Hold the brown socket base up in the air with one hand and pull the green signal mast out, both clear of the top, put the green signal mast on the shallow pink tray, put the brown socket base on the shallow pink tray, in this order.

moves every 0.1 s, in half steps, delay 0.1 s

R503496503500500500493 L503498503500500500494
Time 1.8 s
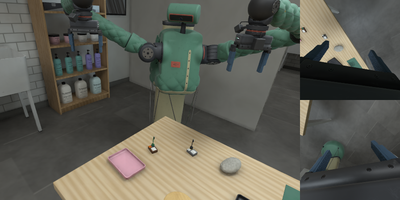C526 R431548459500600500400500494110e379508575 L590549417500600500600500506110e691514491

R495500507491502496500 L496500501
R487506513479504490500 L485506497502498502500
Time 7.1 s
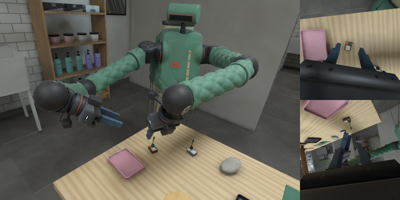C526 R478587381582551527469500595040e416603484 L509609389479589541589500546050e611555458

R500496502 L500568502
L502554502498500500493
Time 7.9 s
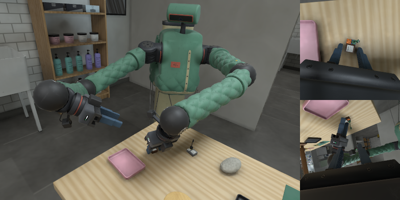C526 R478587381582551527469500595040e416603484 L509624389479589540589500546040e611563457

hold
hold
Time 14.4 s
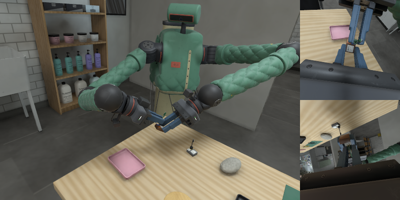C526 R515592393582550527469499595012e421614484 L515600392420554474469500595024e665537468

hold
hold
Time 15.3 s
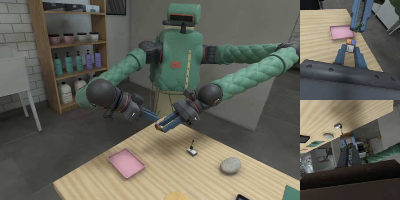C526 R506589389577558526469500595010e420608482 L515600392420554474469500595024e665537468

R459512456488502538500
R463520453488500538500
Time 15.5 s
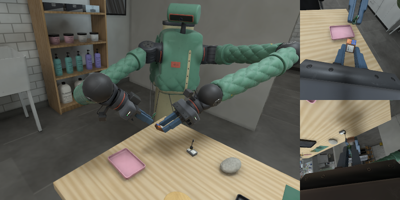C526 R502590384569568523470499595010e421602480 L515600392420554474469500595024e665537468

R465526453486500538500
R467530454486500538500
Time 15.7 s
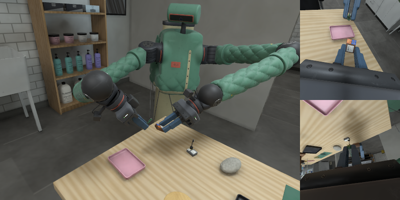C526 R498593379560577520469499595010e422598478 L515600392420554474469500595024e665537468

R469532454486502538500
R472536457486502538500e525468476
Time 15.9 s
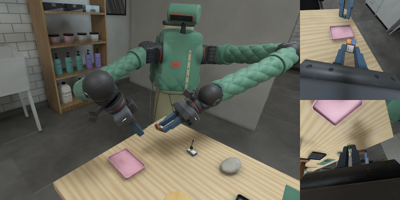C526 R495597374549585516470499595010e424594476 L515600392420554474469500595024e665537468

R473542463488500538500e524470478
R477548468488500538500
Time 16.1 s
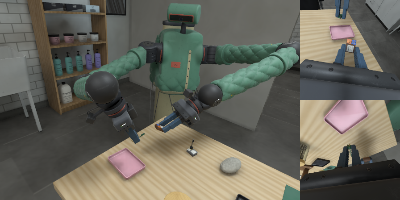C526 R491602370537592512470499595010e425591474 L515600392420554474469500595024e665537468

R480550476486500538500
R484554483486500538500
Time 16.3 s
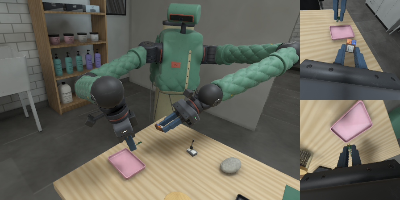C526 R489607367525596509470499595010e425590474 L515600392420554474469500595024e665537468

R487556489487500536500
R493558495489500533500
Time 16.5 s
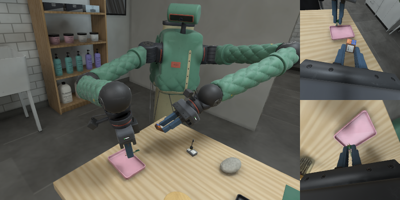C526 R488613366513599505470499595010e426590473 L515600392420554474469500595024e665537468

R496556499490500527500
R498546500493500516500
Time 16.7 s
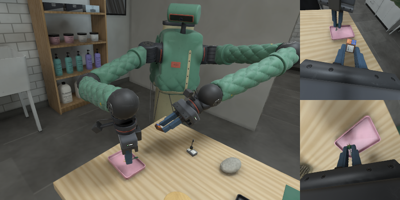C526 R487620365502600501470500595010e426591473 L515600392420554474469500595024e665537468

R498530502
R500514502
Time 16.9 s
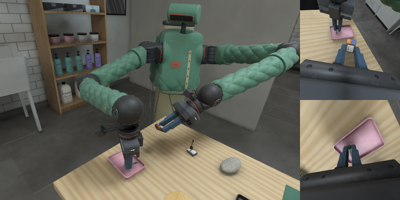C526 R487623365500600500470500595010e425592474 L515600392420554474469500595024e665537468

hold
hold
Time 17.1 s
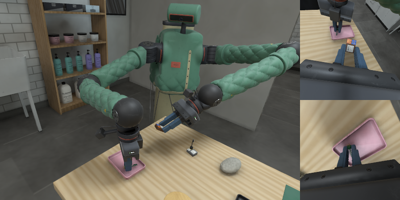C526 R487624365500600500470500595010e425593474 L515600392420554474469500595024e665537468

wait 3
R503498503
hold
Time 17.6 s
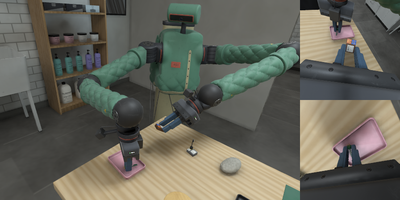C526 R487624365500600500470500595010e426593474 L515600392420554474469500595024e665537468

R502496502
hold
hold
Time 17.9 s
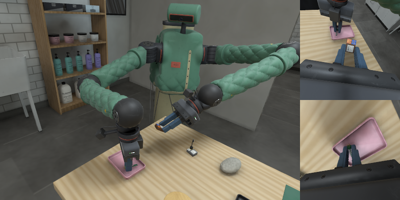C526 R487624365500600500470500595010e426593474 L515600392420554474469500595024e665537468

R503496503500500500513
hold
hold
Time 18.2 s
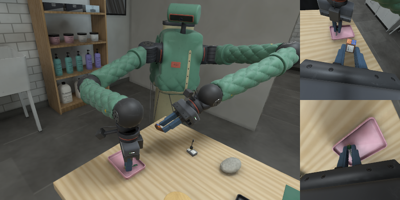C526 R487624365500600500470500595010e426593474 L515600392420554474469500595024e665537468

hold
R500492502
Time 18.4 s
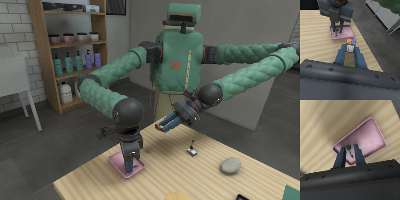C526 R487624365500600500470500595023e426593474 L515600392420554474469500595024e665537468

R500474502
R500450502e515478486
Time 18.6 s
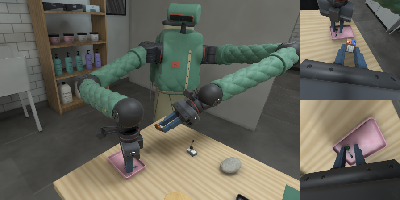C526 R487624365500600500470500595023e426592474 L515600392420554474469500595024e665537468

R498424502e515466484
R489408507500502502511e511460487
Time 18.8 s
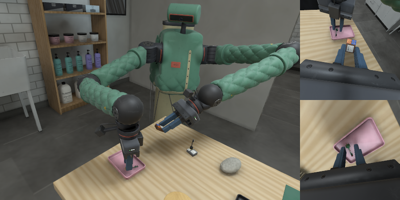C526 R487620365500600500470500595023e426591473 L515600391420554474469500595024e665537468

R464410514e488450503
R435420521500500500529e467442516 L498496500
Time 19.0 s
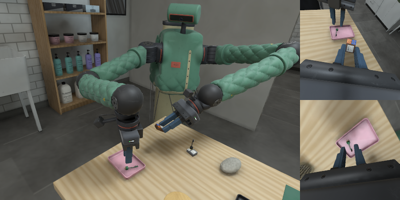C526 R485609366500600500471500596023e424583474 L515600392420554474469500595024e665537468

R410448526e453464529 L483500496501498496500
R400470530500500500522 L466502485506496489500
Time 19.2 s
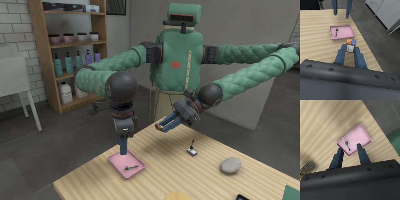C526 R477602368500600500471500596052e417578478 L514600391420554474469500595024e663537468

R394486532500500500500 L448504477508494480500
R394488532500500500517 L440508470509494475500
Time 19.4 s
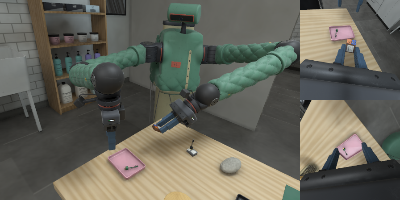C526 R466600371500600500471500596071e411578483 L510601389423559474468499595024e654532466

R396486531 L429506465510492473500
R399484533500500500518e459494538 L426510461512492471500e348490479
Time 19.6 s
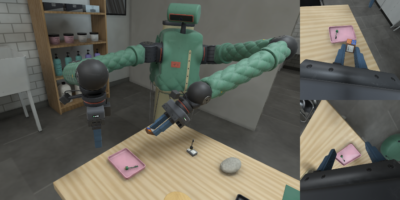C526 R455599374500600500471500596088e405578488 L503602386429566475466499594024e642529465

R402484530e463492535 L422512462511492469500
R406486529500500500504e468496532 L424516464511492469500
